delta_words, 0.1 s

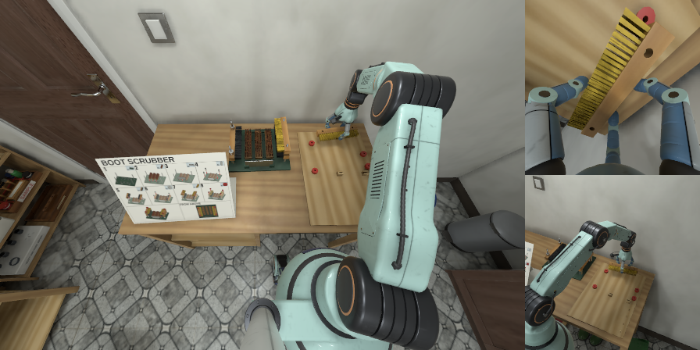R 365 650 594, 1 100 1, -16 -1 99, 68, tips 0 -47 147, 34 21 146, -32 21 146. Base. Head 0 62. Camera 741, 0 88 47, 100 0 0

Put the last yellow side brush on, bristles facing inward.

R left 46 up 25 near 6 ccw 9 tipright 1 close 15t500509499i499494499m502492499 B500500500
